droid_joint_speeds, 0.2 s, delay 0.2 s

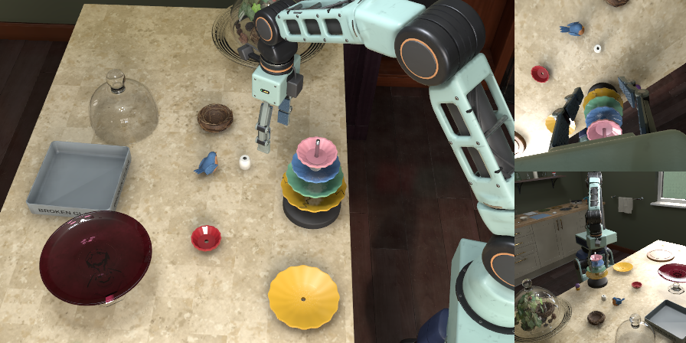R joints 24 33 -11 88 7 59 -23, 493 -284 175, 1 -1 -100, -24 -97 0, 81. Torso joints 441. Base. Camera 304 623 1143, 16 -62 -77, -97 -24 0

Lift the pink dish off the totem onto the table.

[-0.16, -0.56, -0.18, 0.45, -0.08, 0.12, 0.65, 0.28, 0.000, 0.000, 0.000, 0.00]
